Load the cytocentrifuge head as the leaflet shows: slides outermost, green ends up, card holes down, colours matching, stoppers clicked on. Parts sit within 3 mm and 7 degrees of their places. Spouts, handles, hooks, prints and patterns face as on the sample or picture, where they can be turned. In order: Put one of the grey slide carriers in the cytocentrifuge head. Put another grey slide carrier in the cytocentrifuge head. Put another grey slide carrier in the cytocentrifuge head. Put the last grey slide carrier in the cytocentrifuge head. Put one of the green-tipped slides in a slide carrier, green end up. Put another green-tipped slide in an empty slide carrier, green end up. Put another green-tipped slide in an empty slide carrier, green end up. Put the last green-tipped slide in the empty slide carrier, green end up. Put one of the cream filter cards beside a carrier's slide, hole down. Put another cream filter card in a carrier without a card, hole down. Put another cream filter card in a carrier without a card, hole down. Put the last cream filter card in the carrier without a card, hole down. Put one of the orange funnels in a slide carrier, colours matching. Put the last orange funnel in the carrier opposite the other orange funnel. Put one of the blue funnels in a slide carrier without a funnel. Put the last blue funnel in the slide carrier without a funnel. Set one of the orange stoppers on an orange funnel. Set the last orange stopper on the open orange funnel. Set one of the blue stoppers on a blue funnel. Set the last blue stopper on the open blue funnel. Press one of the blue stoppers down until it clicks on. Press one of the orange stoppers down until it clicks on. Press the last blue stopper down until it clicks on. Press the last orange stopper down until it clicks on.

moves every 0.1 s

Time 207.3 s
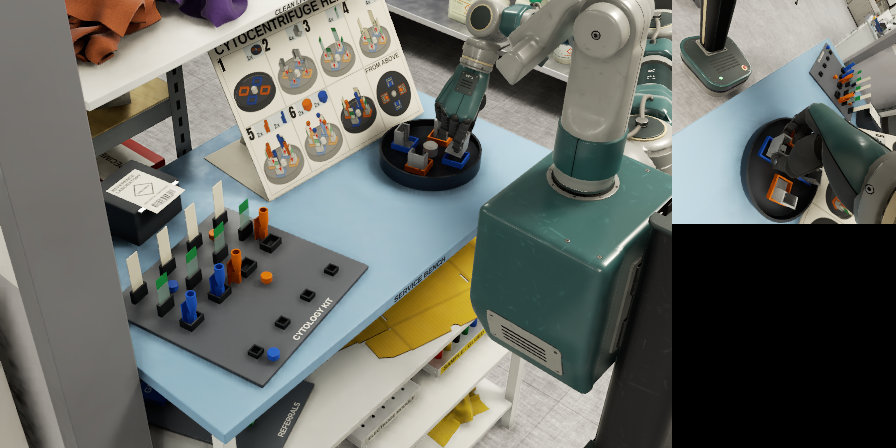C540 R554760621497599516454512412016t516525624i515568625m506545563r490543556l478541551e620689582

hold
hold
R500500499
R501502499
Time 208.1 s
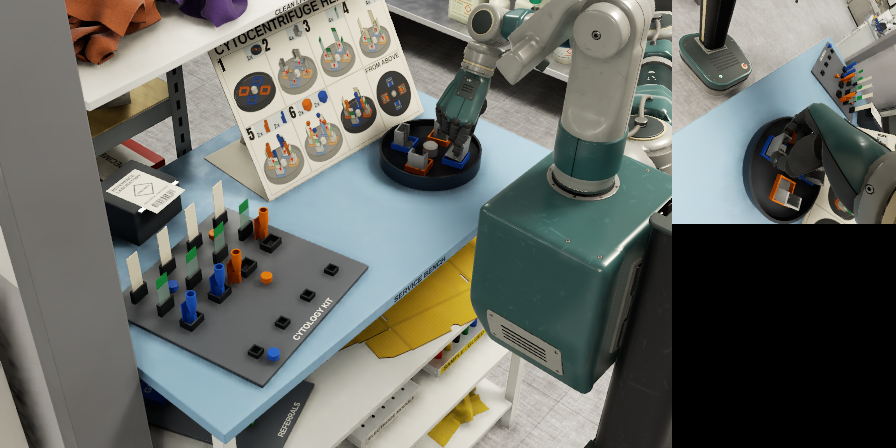C540 R554762621496599516454513412016t516526624i515569625m506545563r490543556l478541551e621690582

R500502496500501500500
R501503497497501499500
R500504499494501498500
R498505501492500498500
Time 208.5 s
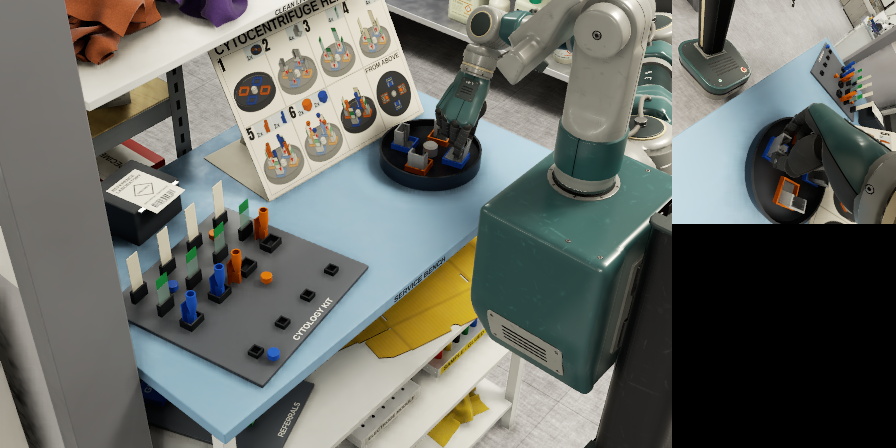C540 R555764621498599511453509412016t516525625i515568625m506545563r490543556l478541551e619691583

R498505502491500497500
R500498497501500500500
R501496495504500501500
hold
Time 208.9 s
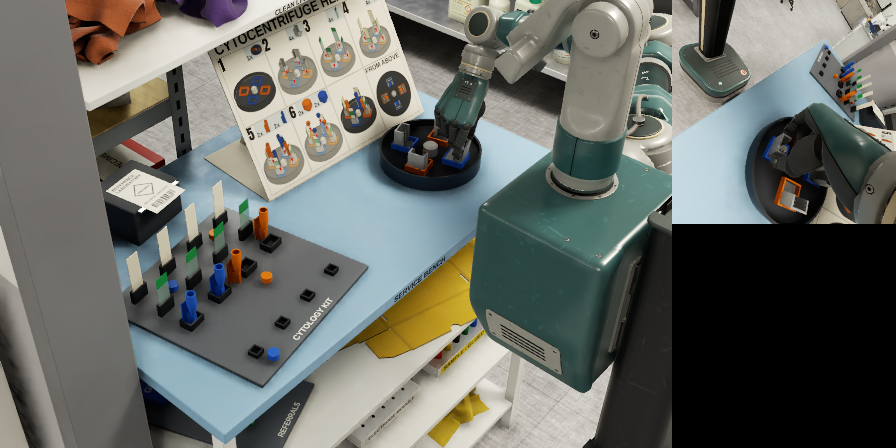C540 R555764621498599510453508412016t516525625i515568625m506545563r490543556l478541551e618691583

R500498498
hold
hold
R500494498499500500500
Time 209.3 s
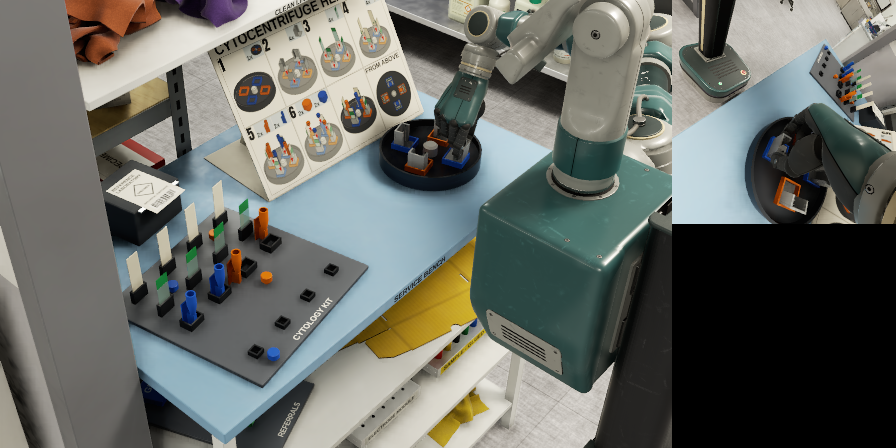C540 R555764621498599510453508412016t516525625i515568625m506545563r490543556l478541551e617691583

R500490498
R499490498503500501500
R499493498507500502500
hold
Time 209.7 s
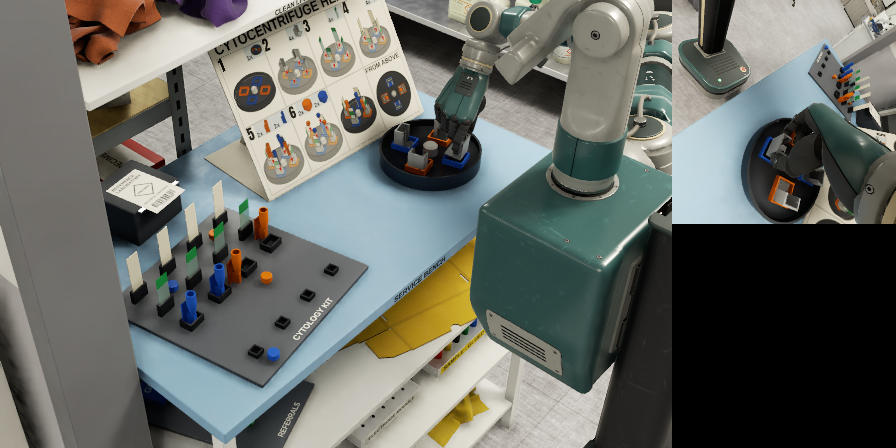C540 R554760621497599515453511412016t516525625i515568625m506545563r490543556l478541551e620690582

hold
Rt500511497
hold
hold
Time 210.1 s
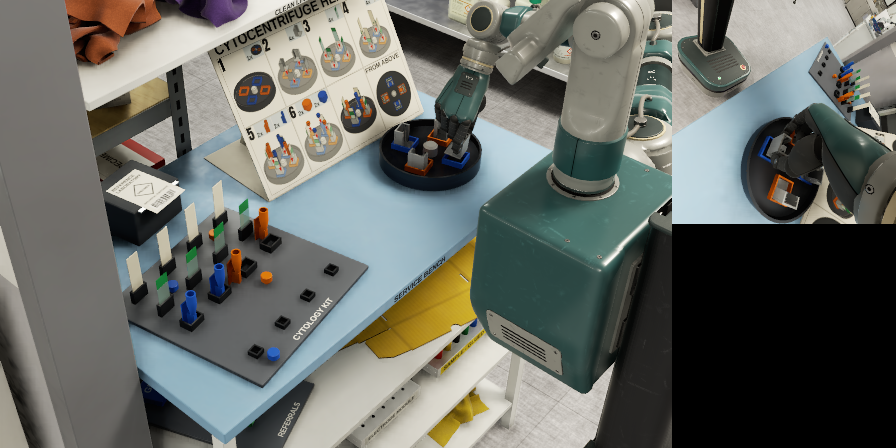C540 R554760621496599515453512412016t516525624i515568625m506545563r490543556l478541551e620690582

hold
hold
hold
R500499499
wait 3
R501500499501499500500
R501501499501497500500
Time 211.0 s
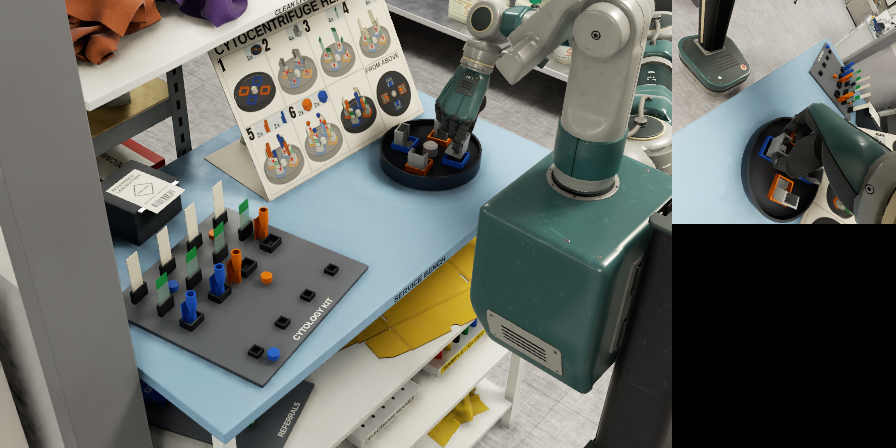C540 R554760621496599516454512412016t516525624i515568625m506545563r490543556l478541551e620690582

R501502499
R500503499
R501504498
R501503496
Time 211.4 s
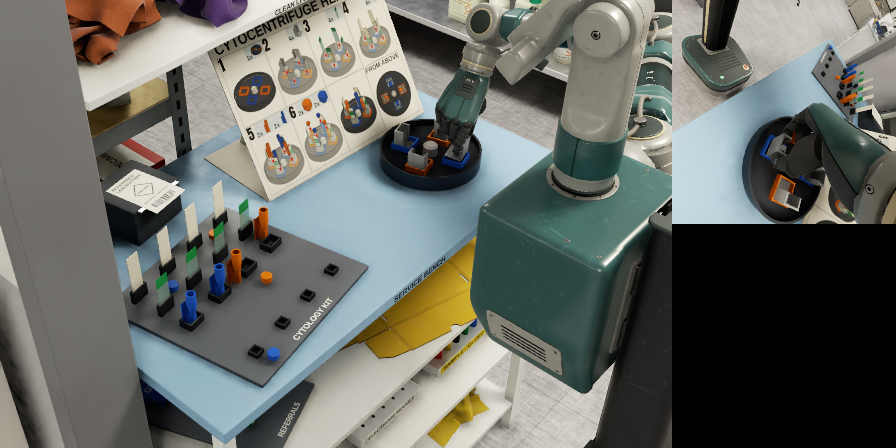C540 R554762621496599516455512411016t516525624i515568625m506545563r490543556l478541551e620691582

R501502497498500499500
R500503499494500498500
R498504502492500497500
R498505503491501497500
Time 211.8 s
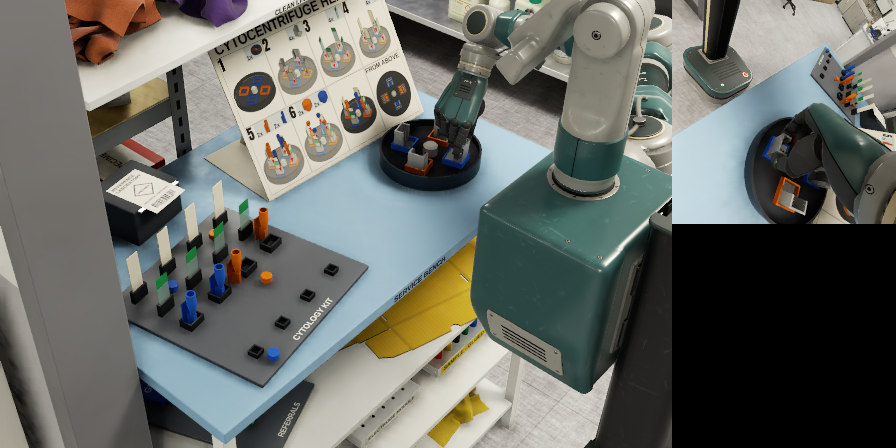C540 R554764622499600508456506411016t515525624i515568625m506545563r490543556l478541551e616692583

R499505502491501497500
R500504501493500498500
hold
R500499499499500499500
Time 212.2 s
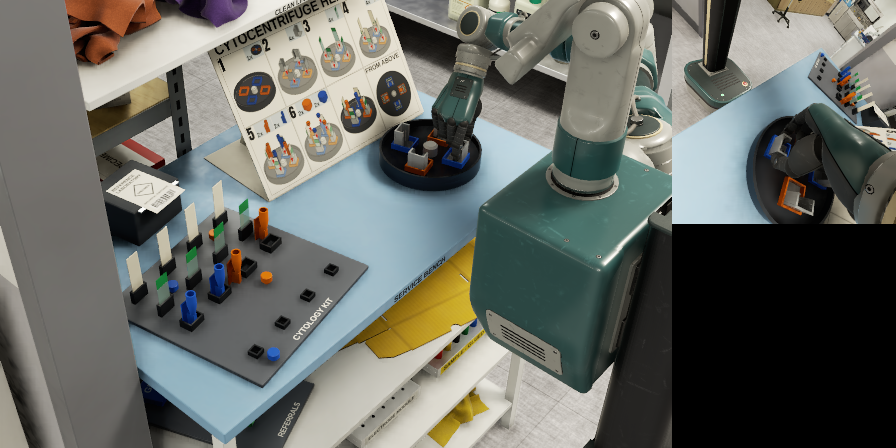C540 R554765622501600499455500411016t515525624i515568625m506545563r490543556l478541551e609694585

hold
R500499498
Rt500508498i501492498
Rt500503499i500497499
Rt500499500i500501500
Rt500499500i500501500
Rt500498500i500502500
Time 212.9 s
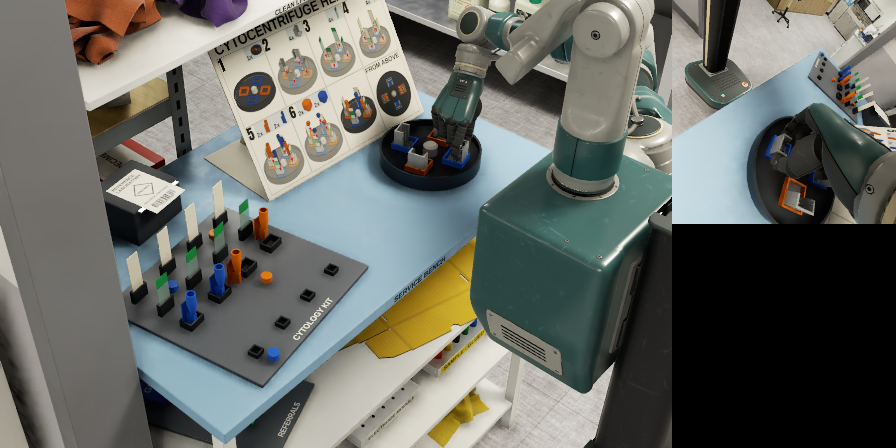C540 R554765622502600499455500411019t515523624i515570625m506545563r490543556l478541551e609694585

Rt500498500i500502500
Rt500495500i500505500m500500502r500499501l500499501
Rt500494500i500506500m500499506r500497503l501497503
Ri500505500m500498507r500498506l500499504
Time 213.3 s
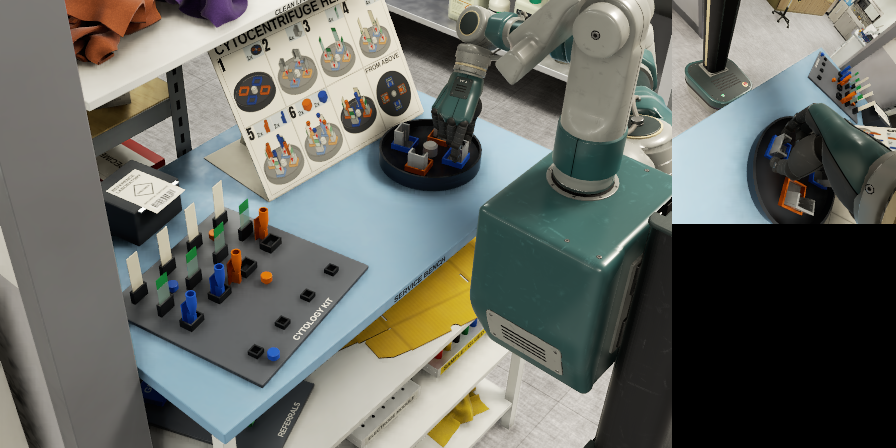C540 R554765622502600499455500411026t515519624i515575625m506544565r490541557l478540552e609694585

Rm500499507l500499503
Rm500500505r500500503l500501504
Rm500500504r500500502
Rr500500502l500501503
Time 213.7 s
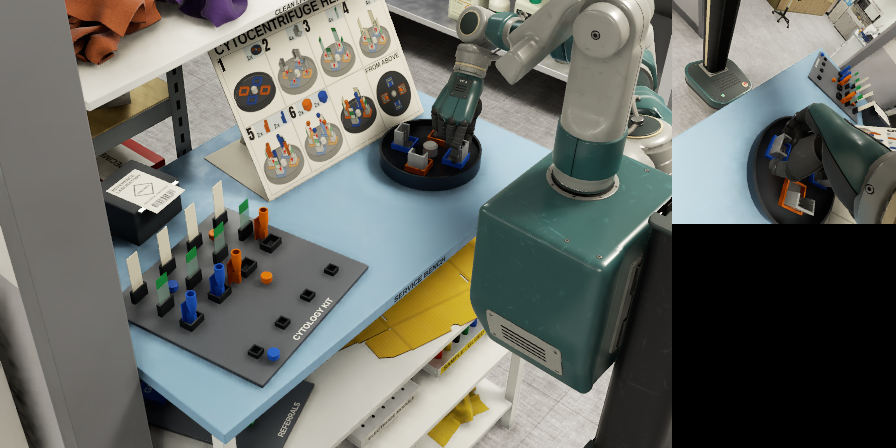C540 R554765622502600499455500411029t515516624i515577625m506543572r490540562l478540556e609694585

R500498498m500500501r500500502
R500495498r500500502
R500487498r500500502l501499501
R500480499
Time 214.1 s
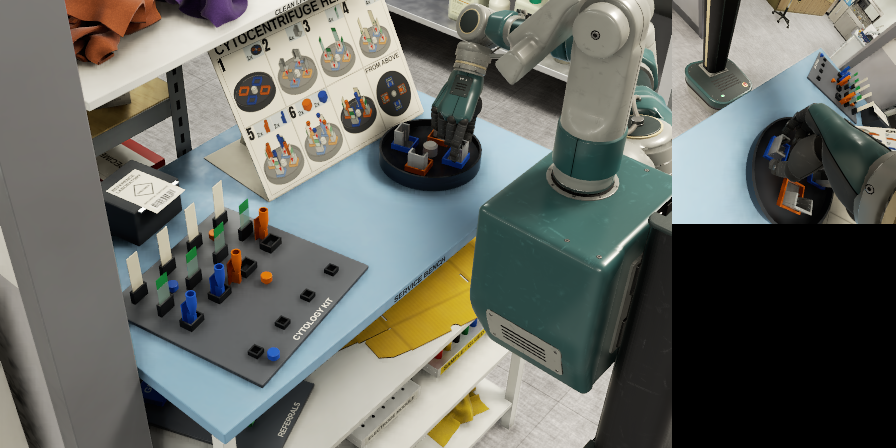C540 R554763622502600499455500411029t515516624i515577625m506543574r490540565l478540559e609694585

R500476499
R500478498e502491500
R500485498e500493500
hold
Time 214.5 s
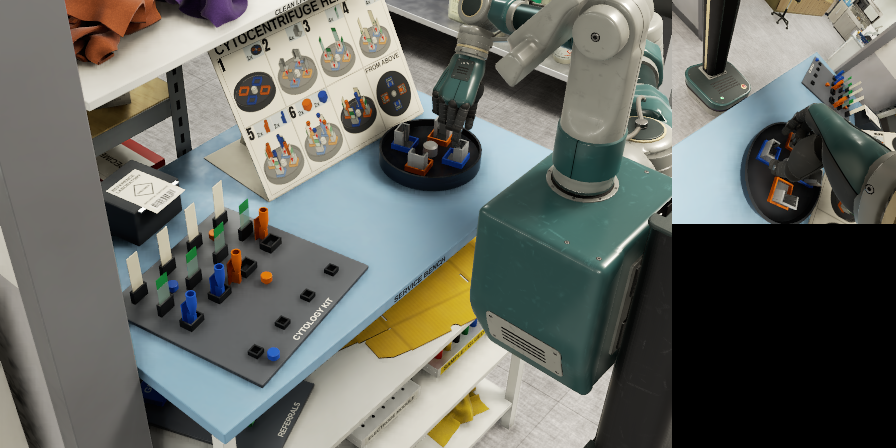C540 R554755622502600499455500411029t515516624i515577625m506543574r490540566l479539559e611690585

hold
hold
hold
Rt500499500i500502500m500500501
Rt500493501i502509501m499501512
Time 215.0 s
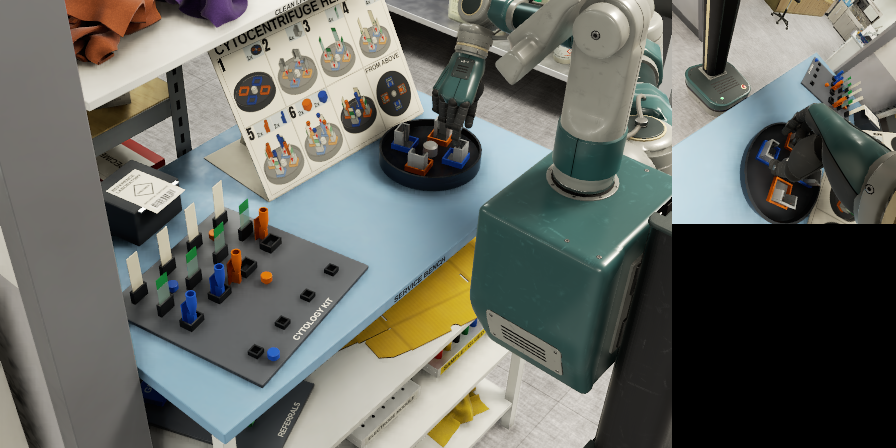C540 R554755622502600499455500411029t515516624i515578625m506543574r490540566l479539559e611690585

Rt500483501i504519501m498514535
Rt500476499i506520500m499537546
Rt500479498i506517498m501557536
Ri505510498m502542517
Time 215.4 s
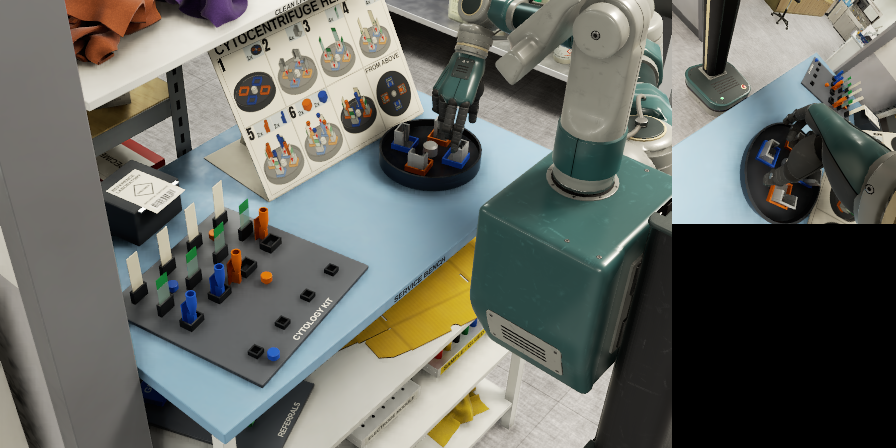C540 R554755622502600499455500411082t515492624i521600626m505578624r490540566l479539559e611690585

Rm502527502
Rm500511499
hold
hold
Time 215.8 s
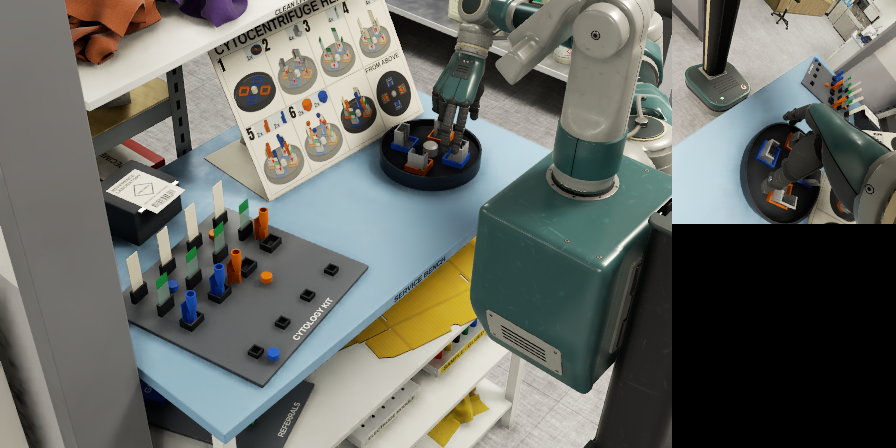C540 R554755622502600499455500411096t515488623i524606624m506605626r490540566l479539559e611690585

R494499493500502501500t500510501i500495501m500495499
R485498487500506501500t500516501i500489501m500489499
R474497478500510500500t500515501i500488501m500489500
R465497471500513500500t500512500i500489500m500488500
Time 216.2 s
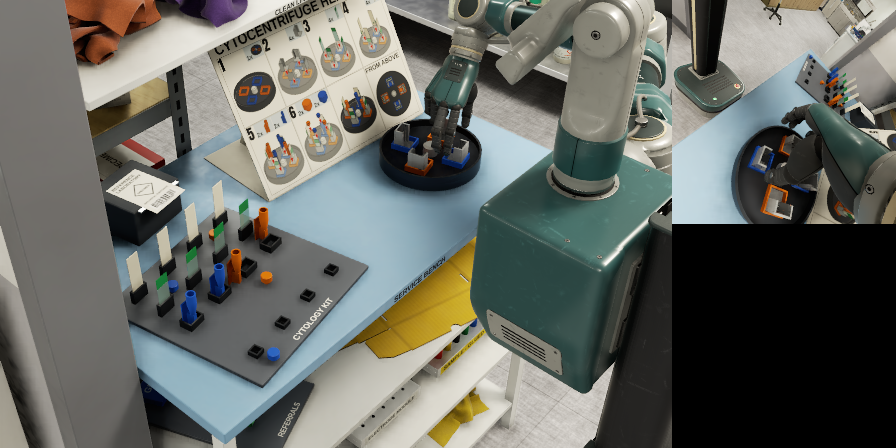C540 R549755618501600499449500414078t515502624i524595626m506596625r490540566l479539559e612690584

R458497466500516500500t500513500i500489500m500488500e504497499
R455497464500517501500t500514500i500490500m500488500e501497500
R454496464500517501500t500513500i500490500m500488500e499497500
R454496464500517501500t500510500i500489500m500488500e495500501
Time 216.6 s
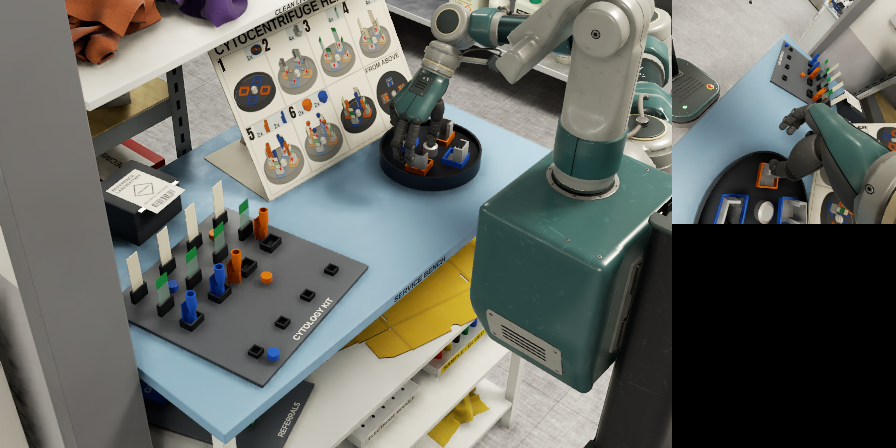C540 R531754605501600499431500428048t515518624i524581626m506581625r490540566l479539559e613689584

R454496464500518501500t500509500i500488500m500488500e492498502
R454496463500518501500t500509500i500487500m500488500e488496503
R454497463500518501500t500509500i500486500m500488500e485497503
R454496463500517502500t500502499i500497499m500498499e479496504
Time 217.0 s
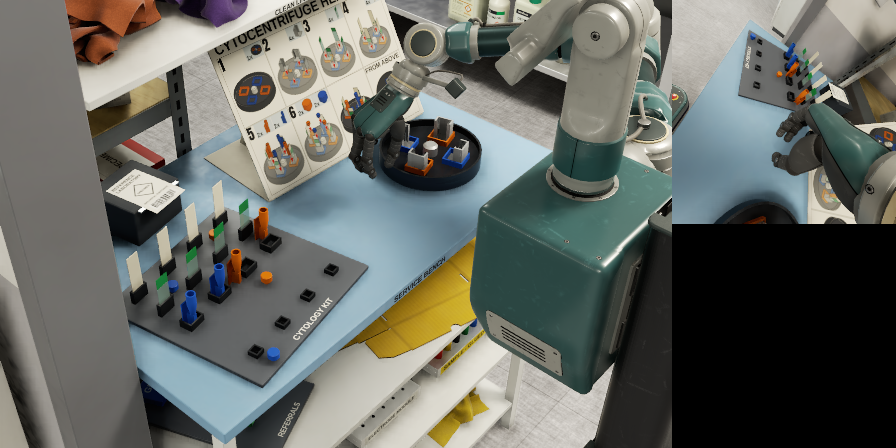C540 R515753592501600499417500444025t515528625i524568626m506567625r490540566l479539559e608688585

R454497463500517502500t501507498i499495498m500496498r500501498l500500498e476493504
R455497463500517501500t500503500i500497500m500497500r500500501l500500501e470491504
R454496463500518501500t500501500i500498500m500499500r500500501l500500501
R454496463500518501500t500503499i500497499m500498499r500500499l500500499e461486501
